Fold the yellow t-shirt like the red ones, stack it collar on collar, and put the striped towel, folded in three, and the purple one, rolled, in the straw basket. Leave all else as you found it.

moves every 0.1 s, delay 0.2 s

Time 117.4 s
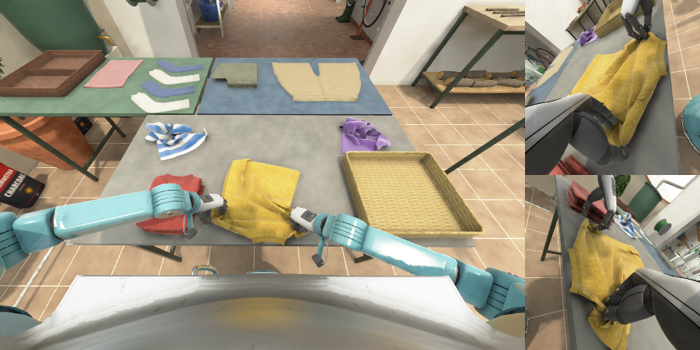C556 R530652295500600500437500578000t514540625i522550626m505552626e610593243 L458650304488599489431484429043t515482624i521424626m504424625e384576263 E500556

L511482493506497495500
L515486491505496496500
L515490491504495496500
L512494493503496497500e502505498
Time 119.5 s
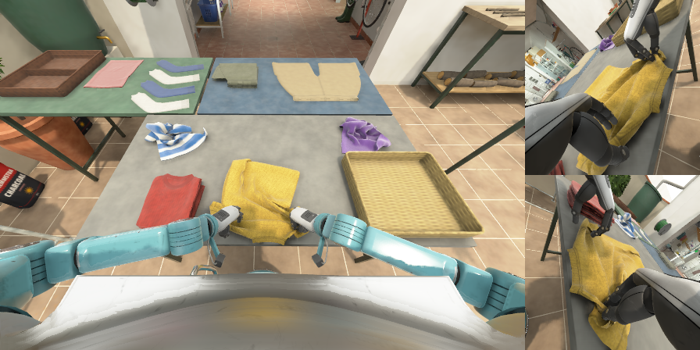C556 R530652295500600500437500578000t514540625i522550626m505552626e610593243 L475650295500600500448500415043t515482624i521425626m504424625e392590255 E500556

hold
hold
hold
Lt500497500i500504500m500503500
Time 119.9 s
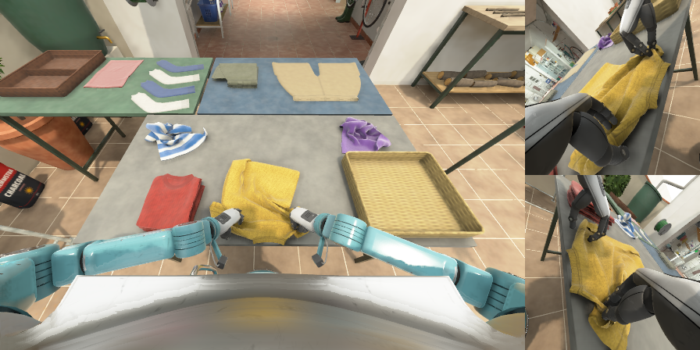C556 R530652295500600500437500578000t514540625i522550626m505552626e610593243 L475654295500600500448500414043t515482624i521425626m504424625e393592254 E500556

Lt500495500i500506500m500505500
Li500506500
Lt500496500i500506500m500505500
Lt500497500i500506500m500505500
Lt500497500i500506500m500505500
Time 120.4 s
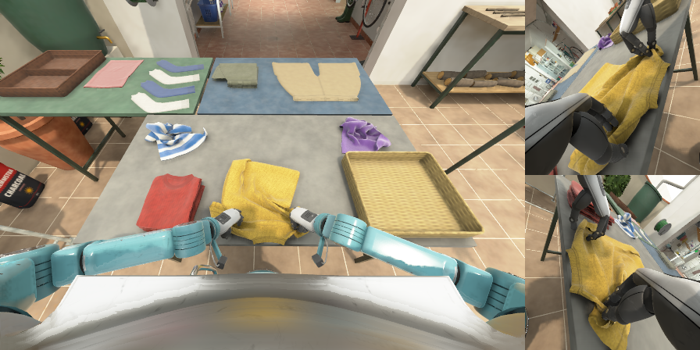C556 R530652295500600500437500578000t514540625i522550626m505552626e610593243 L475654295500600500448500414033t515478624i521430626m504429625e393592254 E500556

Lt500496500i500506500m500505500
Lt500496500i500506500m500505500
Lt500496500i500506500m500505500
Lt500496500i500507499m500505500
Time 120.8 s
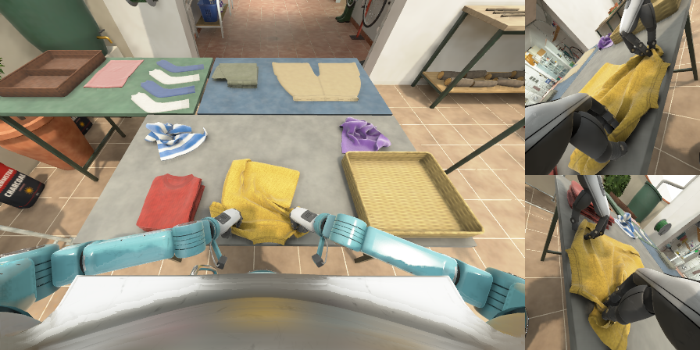C556 R530652295500600500437500578000t514540625i522550626m505552626e610593243 L475654295500600500448500414024t515474624i521437626m504435625e393592254 E500556

Lt500496500i500507499m500505500
Lt500496500i500506500m500505500
Lt500496500i500504500m500505500
Lt500495500i500505500m500505500
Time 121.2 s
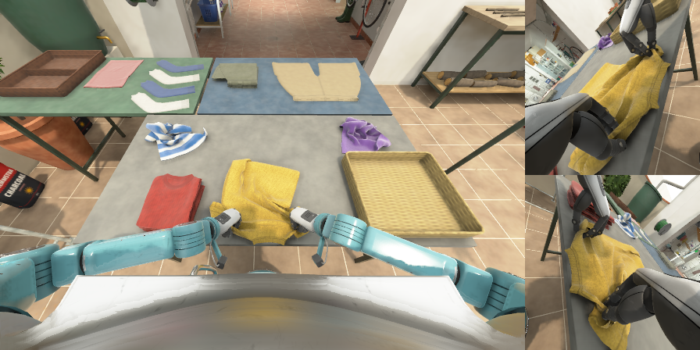C556 R530652295500600500437500578000t514540625i522550626m505552626e610593243 L475654295500600500448500414012t515470624i521445625m504441625e393592254 E500556

Lt500495500i500506499m500505500
Lt500495500m500505500
Lt500495500i500504499m500505500
Lt500494500m500505500
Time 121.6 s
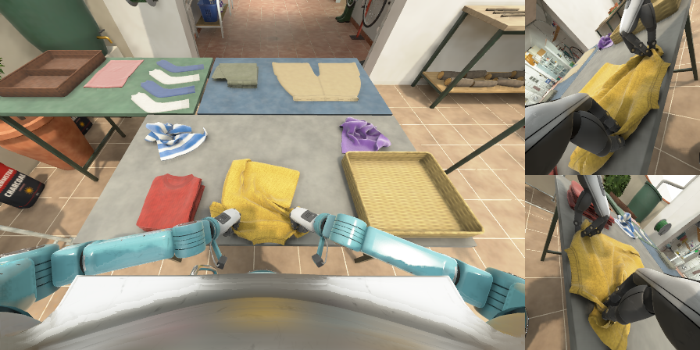C556 R530652295500600500437500578000t514540625i522550626m505552626e610593243 L475654295500600500448500414002t515465624i521450626m504447625e393592254 E500556

Lt500493500m500505500
Lt501489497i499507498m500504498
Lt502474490i498517492m501509495
Lt504462480i496526486m501513492
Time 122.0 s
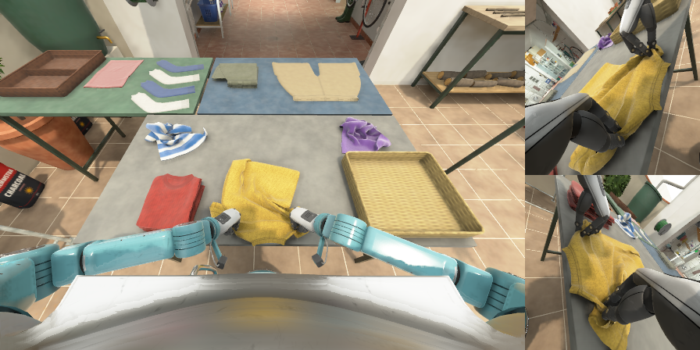C556 R530652295500600500437500578000t514540625i522550626m505552626e610593243 L475654295500600500448500414000t515464626i521450626m504451626e393592254 E500556

Lt505459477i496528484m501514492
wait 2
Lt505460478m501511493
L500499501
R501496501500501500500 L500496502
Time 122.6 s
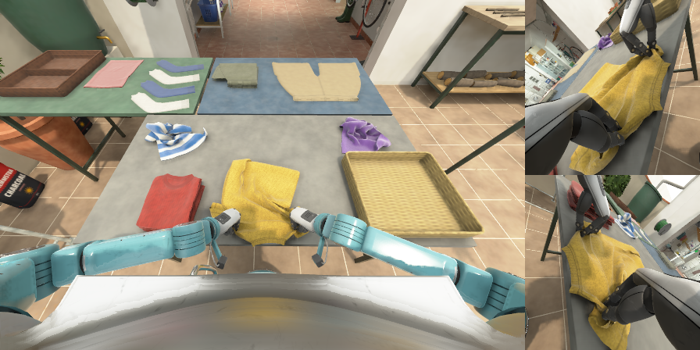C556 R530652295500600500437500578000t514540625i522550626m505552626e610593243 L475654295500600500448500414000t516462625i522450626m504455624e393592254 E500556

R501491503 L500491503
R502484506500502500500 L500483505
R503478508500503500500 L500476508
R503472510500505500500 L500470511e497490515
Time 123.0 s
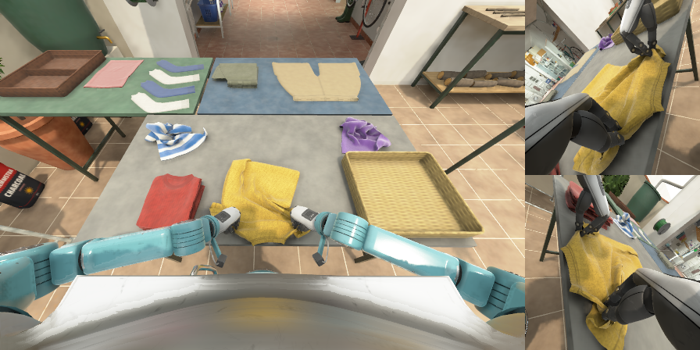C556 R530649297500600500438500579000t514540625i522550626m505552626e610593244 L475650296500600500448500414000t516462625i522450626m504455624e392590256 E500556

R503469511500505499500 L500468511e497489517
R503471511500504499500 L500469510
R503475509500503500500 L499474509
R502482506500503500500 L499481506
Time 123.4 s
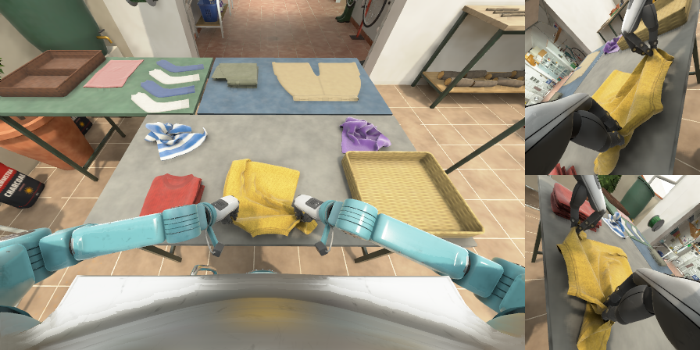C556 R532638300500600500443500582000t514540625i522550626m505552626e611591247 L475638300500600500448500414000t516462625i522450626m504455624e391587260 E500556

R501489504 L500489504
L500495502
hold
hold
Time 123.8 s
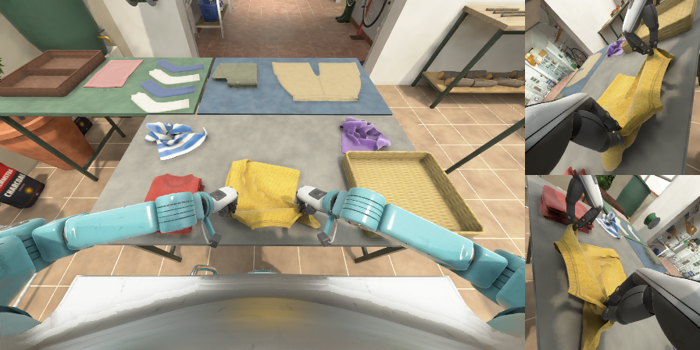C556 R532631303501600500446500584000t514540625i522550626m505552626e611590250 L475631302500600500448500414000t516462625i522450626m504455624e390584264 E500556

L500500500
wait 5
R500497502 L500497502
R500493504501501501500 L500493504501499500500
R500488508502501502500 L500488507502499499500
R501483511503502502500 L500483511503499499500
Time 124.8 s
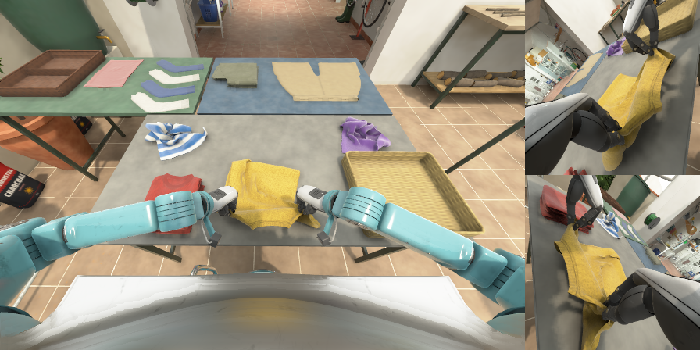C556 R532631303501600500446500584000t514540625i522550626m505552626e611590251 L475631302500600500448500414000t516462625i522450626m504455624e390584264 E500556

R501476515504502502500 L499477515504498498500
R500472518505503502500 L500472518505497498500
R500467521506503502500 L499467521505497498500
R500464523506503503500 L500464523506497497500
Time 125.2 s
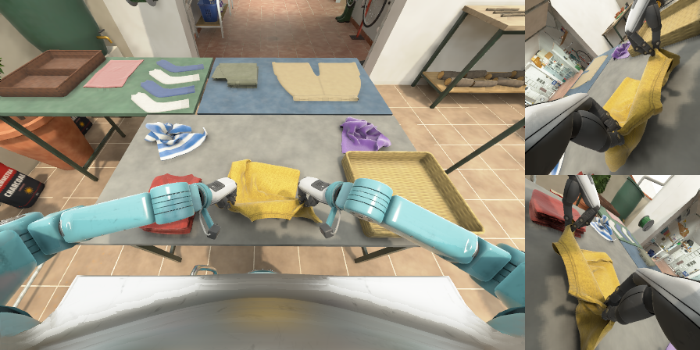C556 R532624307498600504448495585000t514540625i522550625m505552626e612589253 L475624307502600504450505413000t516462625i522450626m504455624e390582266 E500556

R501462524506503503500e499490519 L499462524506497497500e500486514
R501462524506504503500 L500462524506496497500i495528484e501485516
R501462524506504503500 L499462524506496497500
R500463524506504504500 L499462524507497497500
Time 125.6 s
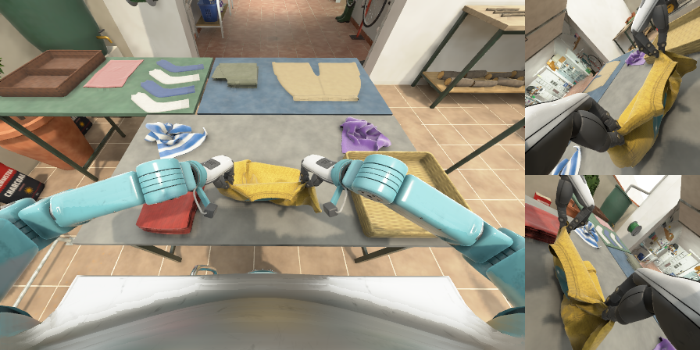C556 R532609317494599513452486586000t514540625i522550625m505552626e611586260 L475609317506599513454514412000t516462625i522450626m504455624e391578271 E500556

R500462524506503504500 L500462524507497497500
R501462524507503503500 L500463524506497497500
R501463525507504503500 L499463524506496497500
R500464526507504503500 L499463525507496497500
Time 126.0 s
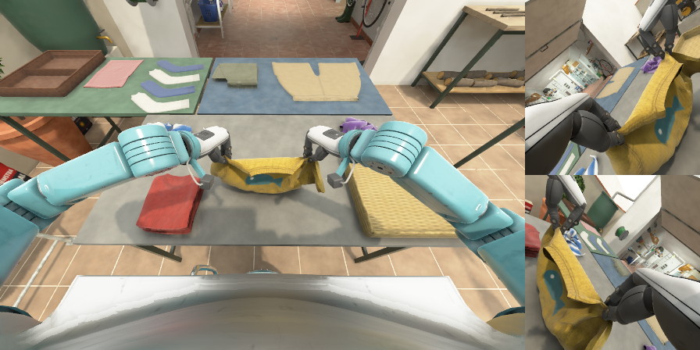C556 R533593328490597522457476587000t514540625i522550625m505552626e608583268 L475593327509597522460524412000t516462625i522450626m504455624e392573278 E500556

R500464526507503503500 L499464526508497497500
R500465527508503503500 L500466527508497497500
R500466528508503503500 L500467528508497497500
R500467529509504503500 L499468529509497497500e506488511
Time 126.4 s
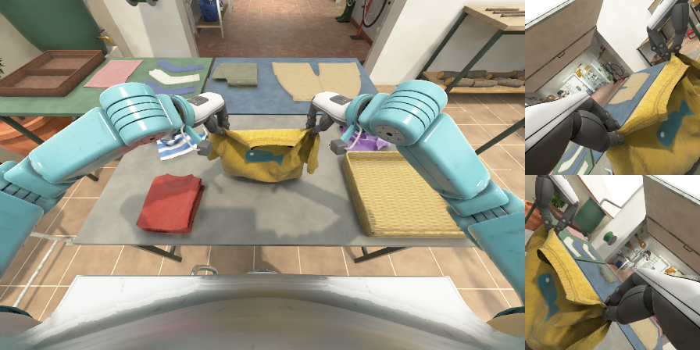C556 R533577339487594532463466586000t514540625i522549625m505551626e605578277 L474577338512594532466534413000t516462625i522450626m504455624e395568283 E500556

R500467530509503503500 L499469530509497497500e505488510
R500468530509503503500 L499469530509497497500
R500468531509503503500 L500468530509497497500
R500469530509503503500 L500469530509496497500
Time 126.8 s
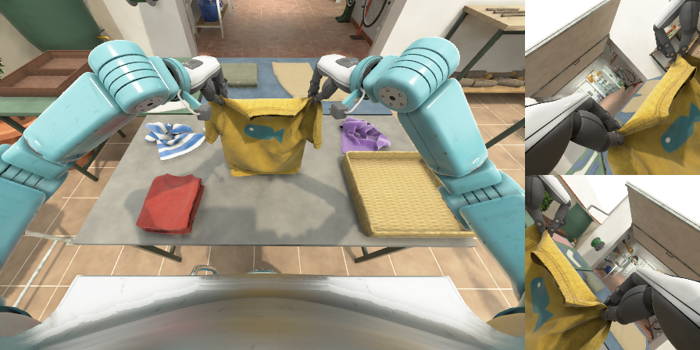C556 R532563352485589543469454583000t514540625i522549625m505551626e600574284 L474563351514589544471546416000t516462625i522450626m504455624e397563288 E500556

R500470531509504503500 L499472532509496497500
R500474532509504504500 L499476533509497497500
R499480535510503503500 L499480534510497497500
R500485537510503503500 L499486536510497498500
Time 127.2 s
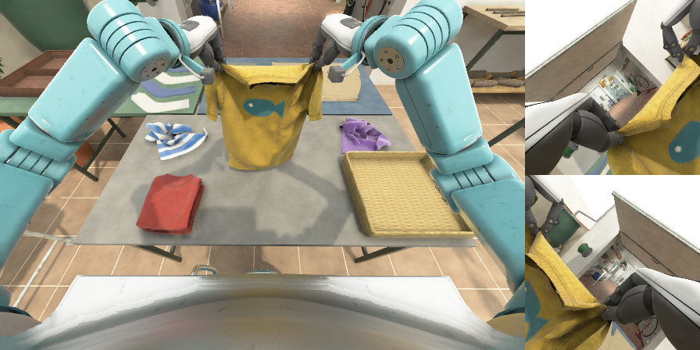C556 R532549365484582555475443578000t514540625i522549625m505551626e595570290 L474550365515582555478557421000t516462625i522449626m504455624e402560293 E500556

R500491538510503502500e488496508 L500492539510498498500
R500497540510502502500 L499497541510498498500
R499502542510502502500 L499501542510497498500e516503506
R499505544510502503500 L500504543510497498500
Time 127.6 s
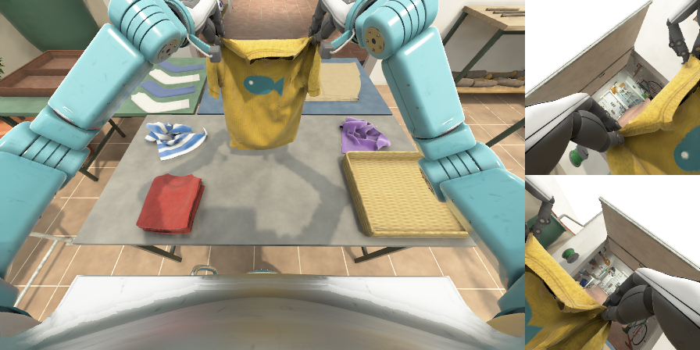C556 R532542381483573566481432571000t514540625i522549625m505551626e589567294 L474543381516573566483568429000t516462625i522449626m504455624e408559296 E500556

R499506544510503503500 L500506544510498498500
R500506544510503503500 L499507544510498497500
R499506540509502502500 L499506540509498498500
R499505536508502502500 L500505536508498498500
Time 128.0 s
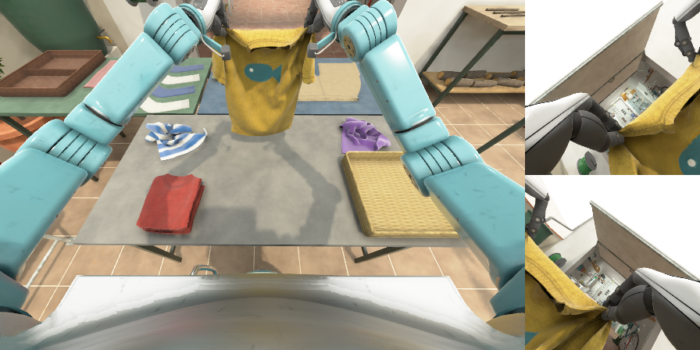C556 R532543400483563576485422561000t514540625i522549625m505551626e581567297 L474544400515563576487578438000t516462625i522449626m504455624e416561299 E500556

R500504529507502501500 L500504529507498498500
R500504523506501501500 L500504523506498499500
R500503516504501501500 L500502516504499499500
R500501510502501501500 L500501510
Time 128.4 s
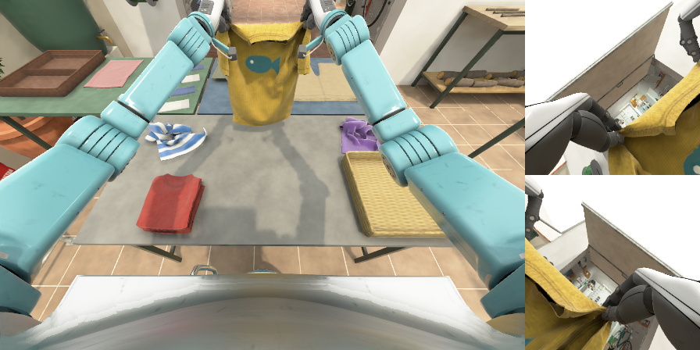C556 R532545416484553583489416552000t514540625i522549625m505551626e570564301 L474546415514554583491584447000t516461625i522449626m504455624e429561302 E500556

R500500504 L500501504501500500500
L500500501501499500500
R500500500 L500500500
hold
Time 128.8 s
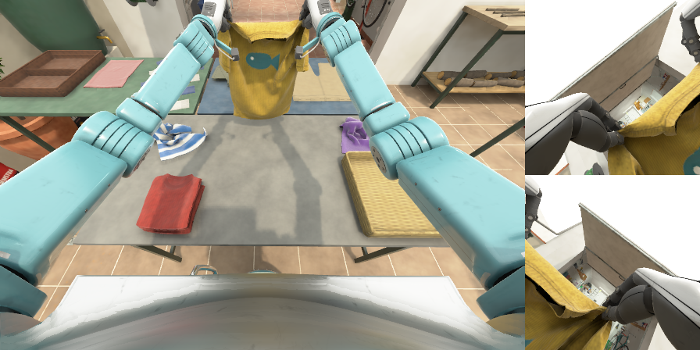C556 R531545421484550585490414549000t514540625i522549625m505551626e565561303 L474547420514550585492586450000t516461625i522449626m504455624e435560303 E500556

hold
hold
hold
hold
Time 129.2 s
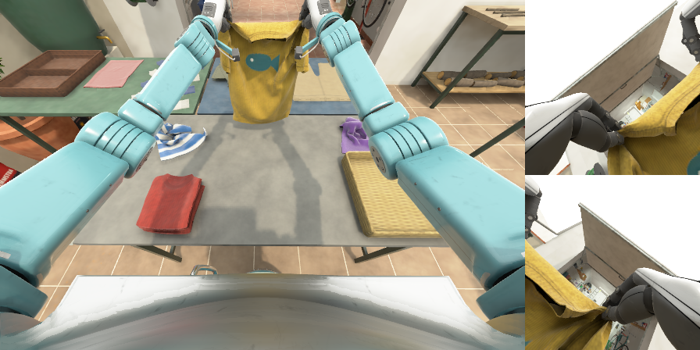C556 R531545421484550585490414549000t514540625i522549625m505551626e565561303 L473547420514550586492587451000t516461625i522449626m504455624e435560303 E500556

hold
hold
hold
hold
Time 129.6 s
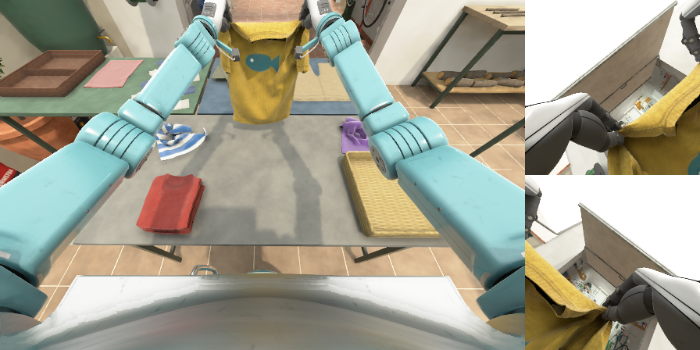C556 R531545421484550585490414549000t514540625i522549625m505551626e565561303 L473547420514550586492587451000t516461625i522449626m504455624e435560303 E500556

hold
hold
hold
hold
